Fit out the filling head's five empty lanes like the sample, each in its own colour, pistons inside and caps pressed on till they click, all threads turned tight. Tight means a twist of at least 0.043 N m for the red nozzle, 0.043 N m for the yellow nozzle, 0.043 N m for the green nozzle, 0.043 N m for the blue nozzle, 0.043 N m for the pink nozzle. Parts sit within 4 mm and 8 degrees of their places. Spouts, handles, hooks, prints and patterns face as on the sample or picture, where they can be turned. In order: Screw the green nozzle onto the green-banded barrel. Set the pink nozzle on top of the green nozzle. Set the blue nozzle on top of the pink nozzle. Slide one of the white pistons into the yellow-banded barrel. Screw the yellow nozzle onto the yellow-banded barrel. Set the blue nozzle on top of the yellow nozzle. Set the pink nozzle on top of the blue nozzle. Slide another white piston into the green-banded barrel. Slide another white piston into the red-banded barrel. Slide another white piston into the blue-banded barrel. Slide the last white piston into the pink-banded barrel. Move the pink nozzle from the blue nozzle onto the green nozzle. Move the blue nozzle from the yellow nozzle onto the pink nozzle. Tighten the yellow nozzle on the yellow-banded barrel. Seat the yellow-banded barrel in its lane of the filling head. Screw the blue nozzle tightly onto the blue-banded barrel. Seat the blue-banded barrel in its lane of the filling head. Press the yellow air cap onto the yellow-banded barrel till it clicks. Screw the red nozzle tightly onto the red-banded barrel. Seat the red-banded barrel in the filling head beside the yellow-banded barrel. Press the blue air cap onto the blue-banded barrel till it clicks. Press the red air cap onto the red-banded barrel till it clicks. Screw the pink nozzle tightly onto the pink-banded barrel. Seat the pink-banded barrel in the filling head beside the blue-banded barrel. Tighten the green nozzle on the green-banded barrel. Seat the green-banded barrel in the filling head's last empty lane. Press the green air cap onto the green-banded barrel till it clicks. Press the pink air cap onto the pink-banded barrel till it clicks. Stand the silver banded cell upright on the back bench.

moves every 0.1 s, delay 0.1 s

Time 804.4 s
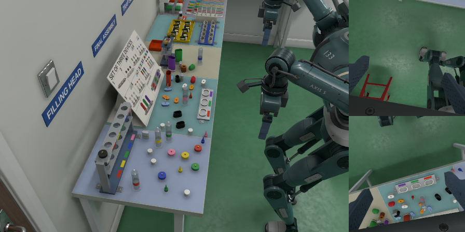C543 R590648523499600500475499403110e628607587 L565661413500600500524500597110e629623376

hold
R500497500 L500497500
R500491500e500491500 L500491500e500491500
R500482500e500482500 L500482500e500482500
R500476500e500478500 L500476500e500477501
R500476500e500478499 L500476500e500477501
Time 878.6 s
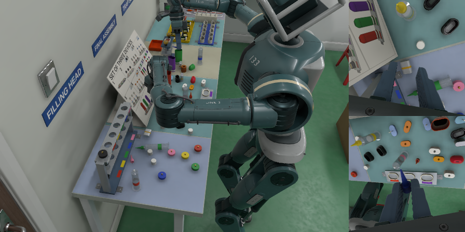C543 R505683559508594466497534594014e572649596 L479712493491599513576515436030e495648412

R495518463479460517500 L483504454509481501500
R495518463479461519500 L482505455509481501500
R495517464478463522500 L482506456510481500500
R496517465478465524500 L483509457511481499489
R496518464477466527500 L483515457511481499500
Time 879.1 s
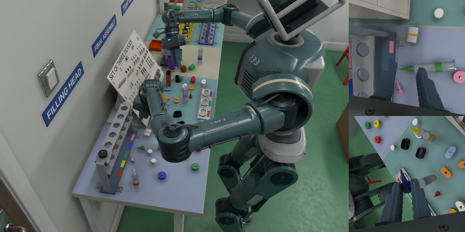C543 R502693539514579440425548545014e567658593 L469715468483595525593524472030e500651383

R495517464477468528500 L483521459511481499500
R495515468479473526500 L484526463512481498500e521511470
R496513474482479523500 L486528468511483498500
R498510480486485518500 L489526474509486499500
R499506487491490512500 L492519482507490499500
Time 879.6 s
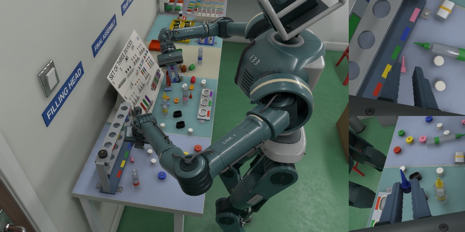C543 R500701521519559421402508483014e562671586 L460727446474589537597523511019e511657364

R499502494495495507500 L496511490504494499500
hold
hold
hold
R500501500
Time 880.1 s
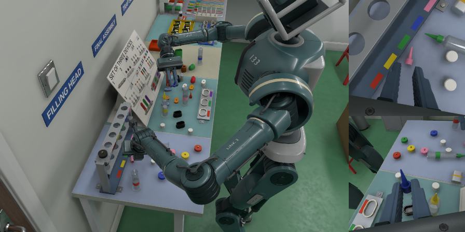C543 R499703517519554418404495474014e561674584 L458732441471587540595521523019e515660361

hold
L500500501
R500501500
L500500501
hold
hold
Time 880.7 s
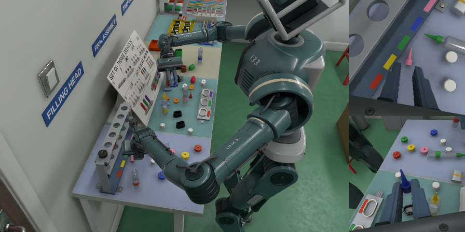C543 R499703517519554418404495474014e561674584 L458732442472587540595521522019e514660361

hold
R490504498500499500500
R480508496
R476509495
R477510495501500500500
R486510497
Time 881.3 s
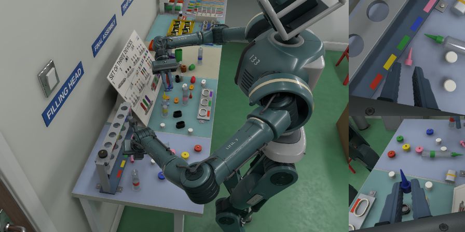C543 R492706516520554418404495473014e554676579 L458732442472587540595521522019e514660361

R494510499
R498510500
R500509500
hold
R500502500500500500518
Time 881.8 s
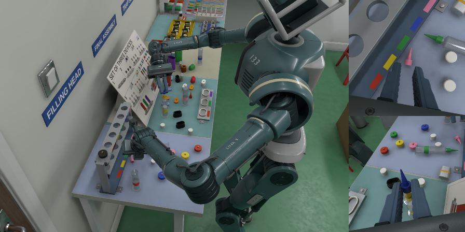C543 R488712515520555419404495473014e551677576 L458732442472587540595521522019e514660361

hold
hold
hold
hold
hold
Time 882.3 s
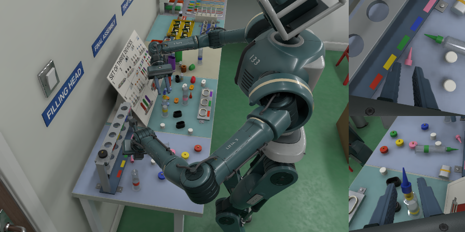C543 R488712515520555419404495473032e551677576 L458732442472587540595521522019e514660361

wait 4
R500499500
hold
R500499500
hold
hold
L499509502
L498518504
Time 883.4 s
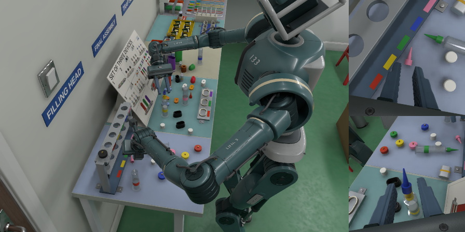C543 R488712515520555419404495473032e551677576 L458732442471587540595521522019e514660361

L497519505
L497516504
L497514504
L497513504
L498513504
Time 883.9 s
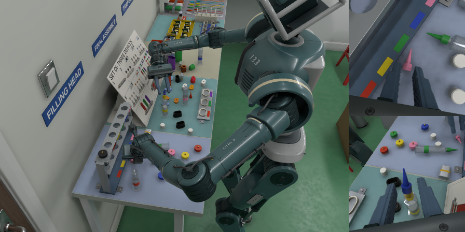C543 R488712515520555419404495473032e551677576 L457742444472587540595521522019e513665365

L497512503500500500491
L498507502
hold
hold
hold
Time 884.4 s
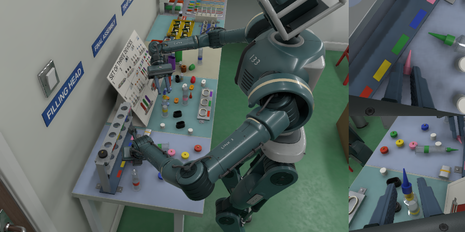C543 R488712515520555419404495473032e551677576 L456746445472587540595521522013e512667368

L500501500500500500497
hold
L500501501
hold
hold
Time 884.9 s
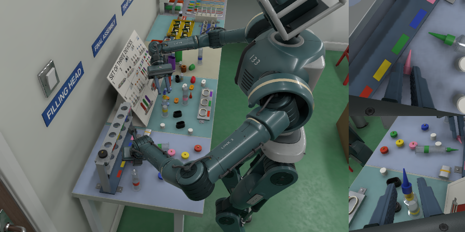C543 R488712515520555419404495473032e551677576 L456746445471587540595521522013e512667368

hold
L500501500500500500507
hold
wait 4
L499500501
L499502502
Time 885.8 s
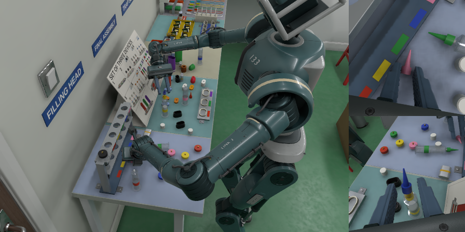C543 R488712515520555419404495473032e551677576 L456746445471587540595521522020e512667368

L499503503
hold
L500500500500500500490
L500500500
hold
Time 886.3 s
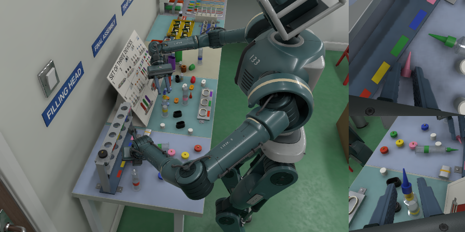C543 R488712515520555419404495473032e551677576 L456747446471587540595521522016e512668369

hold
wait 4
L503488497
L507476496
L513472505501497498500
L520473518502495496500e497490498
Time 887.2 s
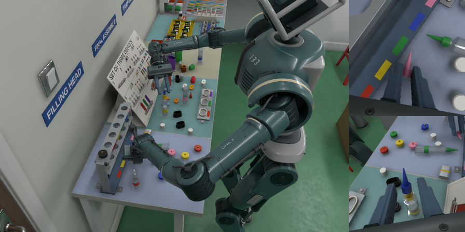C543 R488712515520555419404495473032e551677576 L457742445471587540595521522014e513665366

L525475529502493495500e493493506
L528480536502492494500
L530491540503491494500
L531503542503490494500
L529516540503491494500
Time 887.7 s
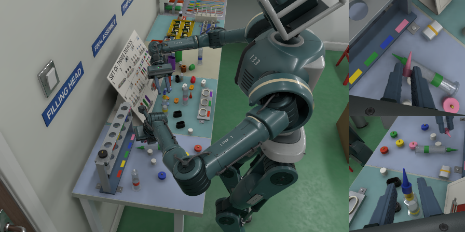C543 R488712515520555419404495473032e551677576 L473730464474588540592510538014e509666373

L526523536502491494500
L522523529502492495500
L516518522502495497500
L508516512501498498500e500509512
L503516504e500505506
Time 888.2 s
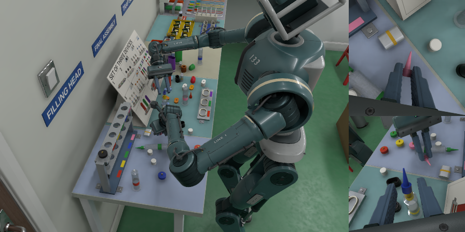C543 R488712515520555419404495473032e551677576 L484740479477589540587501550014e508676384

L499513500
L500509500500500500500
hold
L500501499500500500516
hold
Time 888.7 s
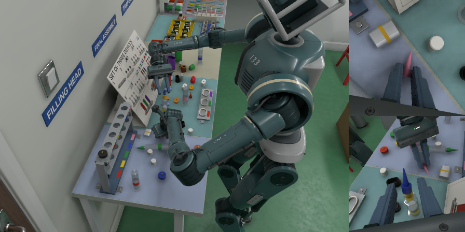C543 R488712515520555419404495473032e551678576 L485746480477589540587500550014e508678386

hold
hold
hold
hold
hold
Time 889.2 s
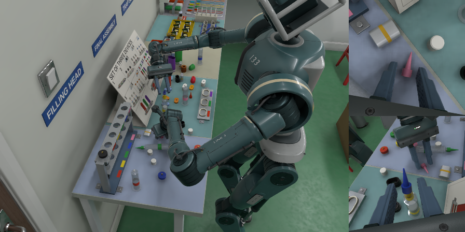C543 R488712515520555419404495473032e551678576 L485746480477589540587500550030e509678386

hold
hold
R502489496
R504477493
R504473499503499501500
R504475508507499503500
